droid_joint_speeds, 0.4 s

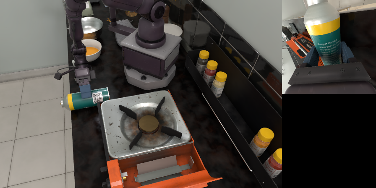R joints 20 58 -27 124 97 66 -85, 298 -123 955, 49 49 -72, -51 -51 -69, 63. Camera 730 381 1603, -60 -35 -71, -51 86 0

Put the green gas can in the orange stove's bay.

[-0.16, -0.52, -0.22, 0.21, -0.30, 0.07, 0.33, 0.43]
